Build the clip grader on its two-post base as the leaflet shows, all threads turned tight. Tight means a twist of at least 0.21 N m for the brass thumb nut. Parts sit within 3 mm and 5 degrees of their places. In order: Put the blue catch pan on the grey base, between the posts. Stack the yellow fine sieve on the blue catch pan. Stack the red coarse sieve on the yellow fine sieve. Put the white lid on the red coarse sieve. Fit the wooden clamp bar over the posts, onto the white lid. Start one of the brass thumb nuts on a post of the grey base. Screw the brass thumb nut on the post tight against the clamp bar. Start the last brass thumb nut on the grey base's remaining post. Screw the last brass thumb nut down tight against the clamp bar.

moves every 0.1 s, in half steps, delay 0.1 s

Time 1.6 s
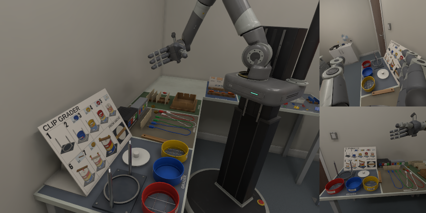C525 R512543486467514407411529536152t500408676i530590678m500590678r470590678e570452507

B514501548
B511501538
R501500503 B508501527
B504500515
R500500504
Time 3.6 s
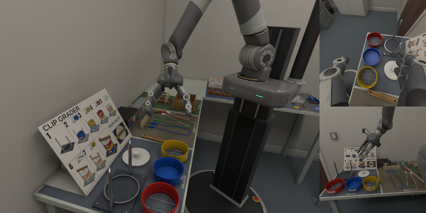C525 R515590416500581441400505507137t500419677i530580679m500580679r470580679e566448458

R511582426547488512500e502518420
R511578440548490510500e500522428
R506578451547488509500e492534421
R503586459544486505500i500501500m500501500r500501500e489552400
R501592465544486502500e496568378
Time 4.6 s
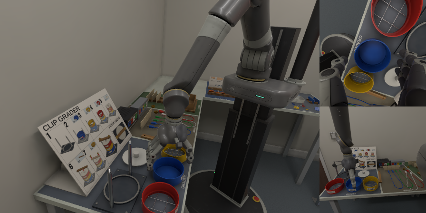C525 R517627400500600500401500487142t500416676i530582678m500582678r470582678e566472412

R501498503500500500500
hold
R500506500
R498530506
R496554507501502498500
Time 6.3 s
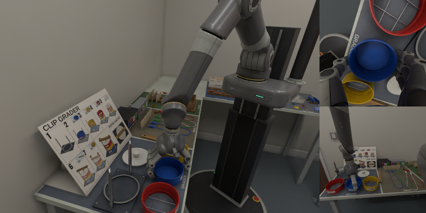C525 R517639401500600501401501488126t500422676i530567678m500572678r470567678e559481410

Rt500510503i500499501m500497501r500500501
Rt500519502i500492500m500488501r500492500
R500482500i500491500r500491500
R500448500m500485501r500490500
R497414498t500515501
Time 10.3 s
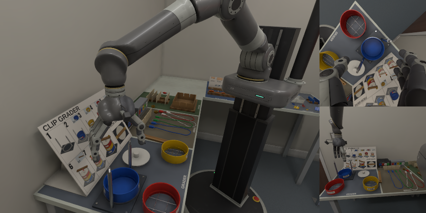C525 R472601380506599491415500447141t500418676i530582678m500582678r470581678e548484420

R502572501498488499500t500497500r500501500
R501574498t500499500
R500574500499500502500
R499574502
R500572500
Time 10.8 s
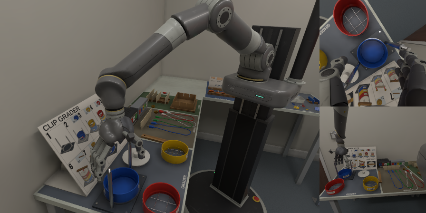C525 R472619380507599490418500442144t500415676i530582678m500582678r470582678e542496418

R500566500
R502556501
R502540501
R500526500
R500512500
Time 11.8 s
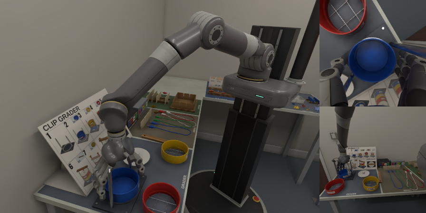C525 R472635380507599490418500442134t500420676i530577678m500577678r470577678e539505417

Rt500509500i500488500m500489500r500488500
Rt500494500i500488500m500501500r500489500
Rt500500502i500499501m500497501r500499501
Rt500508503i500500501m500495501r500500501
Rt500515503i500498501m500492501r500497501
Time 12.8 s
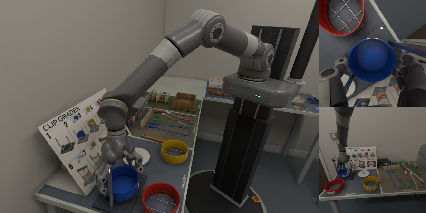C525 R472632380506599490414500448124t500424677i530565678m500571678r470565678e540502417

R502496501500550500500i500494500
R502496501500552500500e520490480
R502494501500548500500
R501496498500540500500
R500498500500522500500
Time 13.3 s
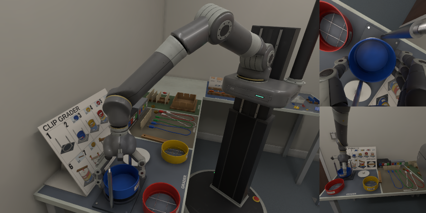C525 R472631380501599488400500493124t500424676i530565678m500571678r470565678e545500413

hold
hold
hold
R499510502
R501520503
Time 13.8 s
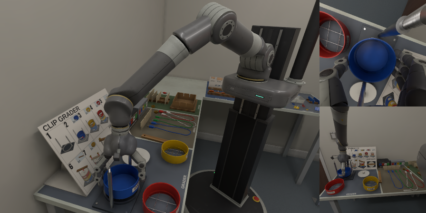C525 R472632380500599488400500499124t500424676i530565678m500571678r470565678e545500412

R501524503
R498518499
R500510500
hold
hold
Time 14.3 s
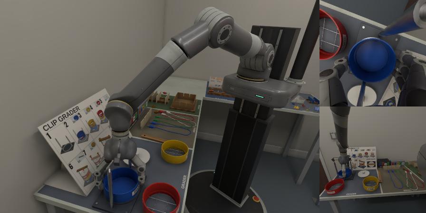C525 R472636380500599488400500498124t500424676i530565678m500571678r470565678e544503412

R500502500500502500500
hold
R500502500500500500500
hold
Rt500512502i500495501m500491501r500495501
R500500500t500504501i500498500m500497500r500498500
Rt500499500i500501500m500501500r500501500
Rt500498500i500502500m500502500r500502500
Rt500497500i500503500m500503500r500503500
Rt500496500i500504500m500504500r500504500
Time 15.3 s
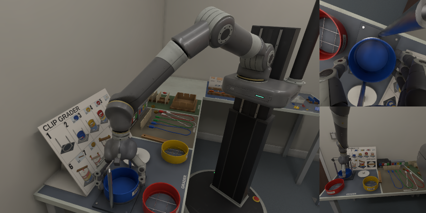C525 R472636380500599488400500499130t500421676i530568678m500574678r470568678e544503412

Rt500490500i500513500m500510500r500513500
R500498500t500494500i500513500m500508500r500513500
Rt500497500i500511500m500504500r500510500
hold
Rt500501500
Rt500501500r500501500
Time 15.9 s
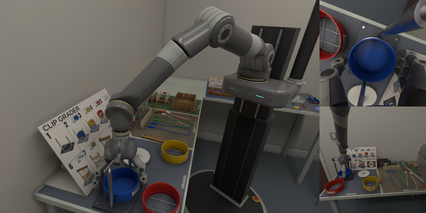C525 R472636380500599488400500499144t500415676i530583678m500582678r470582678e544503412

hold
R501480506
R506450513
R513434535
R522442565503500499500
R532460590506500499500
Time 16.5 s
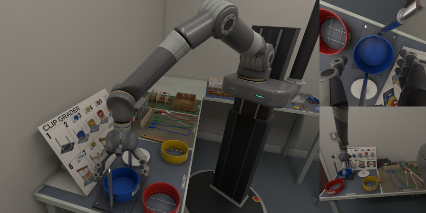C525 R474625386499599488400499499143t500416676i530583678m500582678r470582678e547490416

R542474604506500499500
R558488605506500499500
R570500601506500499500
R581512592506502499500
R588516584507502497500e515464524
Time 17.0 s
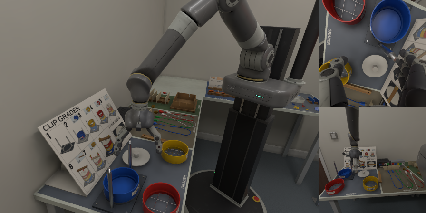C525 R492621416499600492400499500143t500416676i530583678m500582678r470582678e551473427

R596514575507500497500e519466522
R604510564506500499500e521464523
R606504550506500499500
R599500539
R573510527506502499500
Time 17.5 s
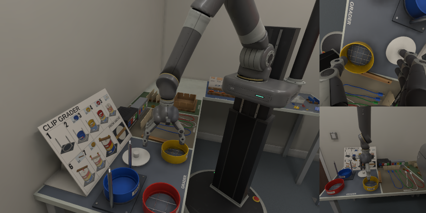C525 R517623432499600497400499500143t500416676i530583678m500582678r470582678e557462435

R545524515506502499500
R521526504504500498500
hold
hold
hold
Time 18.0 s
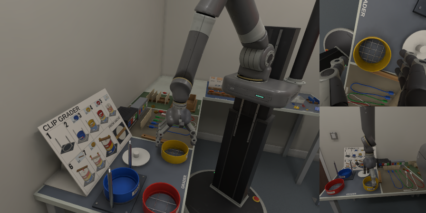C525 R526627435499600499400499501143t500416676i530583678m500582678r470582678e556464434

R500506500
R500530500501500498500
R500552500
R498552499
R500538500
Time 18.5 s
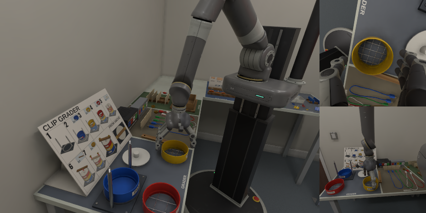C525 R526635435501600500400501500143t500416676i530583678m500582678r470582678e548471434

R503518499
R500504500
hold
hold
Rt500504500i500497500m500495500r500497500
Rt500512500i500489500m500487500r500489500
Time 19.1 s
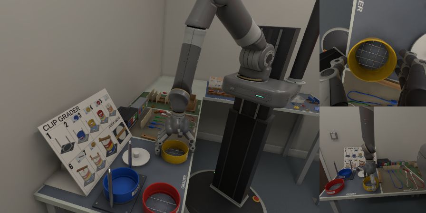C525 R526639435500600500400500501143t500416676i530582678m500582678r470582678e546473435

Ri500489500r500489500
Rt500509500i500489500m500488500r500489500
Rt500494500i500489499m500500501r500489499
Rt500495501i500496500m500498501r500496500
Rt500503502i500501500m500496501r500501500
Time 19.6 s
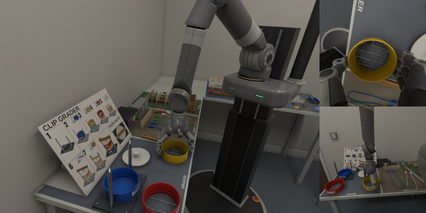C525 R526639435500600500400500501129t500420676i530565678m500572678r470565678e546473435

Rt500516502i500497501m500489501r500497501
Rt500521502i500493501m500487501r500493501
Rt500517502m500486501
R500494500t500516501i500492500m500483501r500492500
R498462499
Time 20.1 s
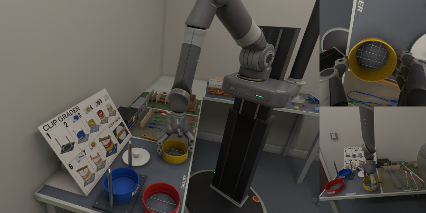C525 R526639435500600500400500501124t500425677i530566679m500572678r470566679e546473435

R496424495
R483400479i500494501r500494501e587434476
R465394463e590444473
R444404447e574466467
R432418432e551486466
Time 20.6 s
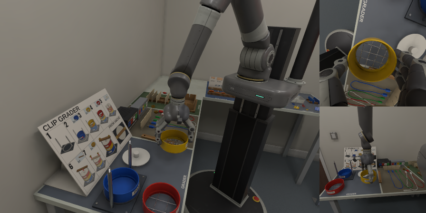C525 R521616429500600499400500501124t500424676i530565679m500571678r470565679e567458430

R427424426e531498470
R425426425e518504476
R425428425
R425430425
R423440421
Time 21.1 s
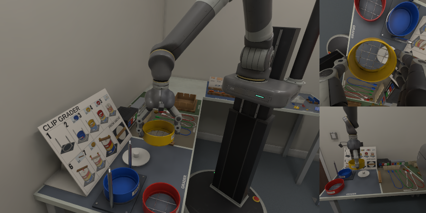C525 R498593406501600500400501501123t500424676i530565679m500571678r470565679e571460423

R419454416
R414478412500498500500
R416498413
R427512428
R445516445498500503500
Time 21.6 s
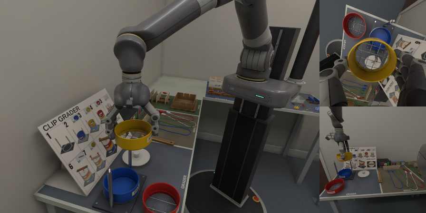C525 R478587385501600501400501500123t500424676i530565679m500571678r470565679e559477414

R471512471
R491504492
hold
hold
R500534500
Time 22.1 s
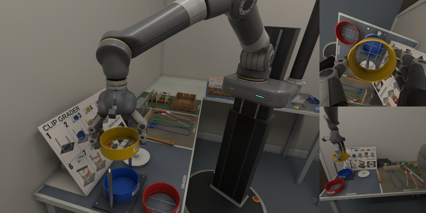C525 R472589380500600500400500500123t500424676i530565679m500571678r470565679e557481413

R498570499499500502500
R497592501
R499596502
R502598501
R500590500
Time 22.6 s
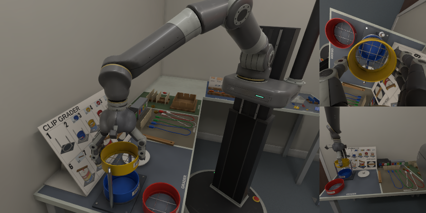C525 R472611380500600500400500500123t500424676i530565679m500571678r470565679e551493409

R500568500
R502546501
R501528503
R500520500
hold
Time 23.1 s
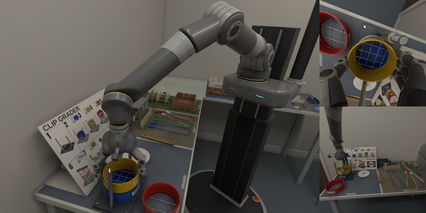C525 R472626380500600500400500500123t500424676i530565679m500571678r470565679e548500408

R500502500
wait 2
Rt500513502i500496500m500488501r500496500
R500498500t500504501i500499500m500496501r500499500
Rt500499500i500501500m500501500r500501500
Rt500498500i500502500m500502500r500502500
Rt500497500i500503500m500503500r500503500
Rt500496500i500504500m500504500r500504500
Rt500491500i500513500m500510500r500513500
Rt500494500i500513500m500507500r500513500
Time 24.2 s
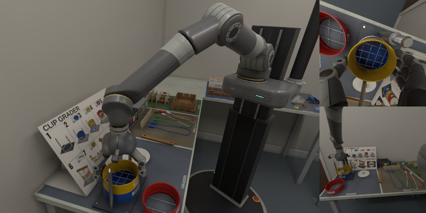C525 R472626380499600500400499500133t500419676i530569679m500576678r470569679e548500408

Rt500497500
Ri500504499r500504499
Rt500501500
hold
Ri500501500r500501500
R502494501
R503466502500498500500e514478497
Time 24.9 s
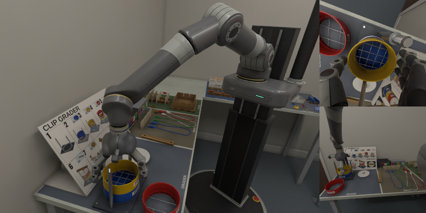C525 R472626380499600500400499500143t500415675i530582678m500582678r470582678e549500408

R511438502500496500500
R539430506500490500500
R568440509501482498500
R592458498501474498500
R607478479501468498500
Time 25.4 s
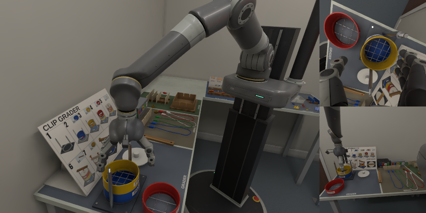C525 R486610381499600499401499486143t500415675i530582678m500582678r470582678e560481410

R607498453501464498500
R592514436503466499500
R567534439503472499500
R542548451501478498500
R519558472499484497500
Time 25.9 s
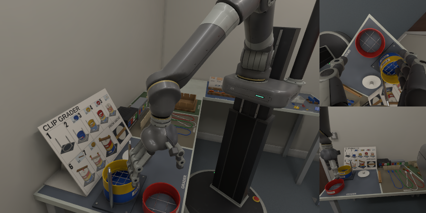C525 R508616366499600500409500458143t500415675i530582678m500582678r470582678e569479404

R507560490498490499500
R500540500
hold
hold
R500498500500500500500
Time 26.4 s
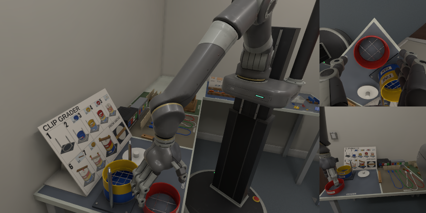C525 R509625365500600500411500454143t500415675i530582678m500582678r470582678e567484402

R500500500
R500506500
R502534501
R501564498
R501566498
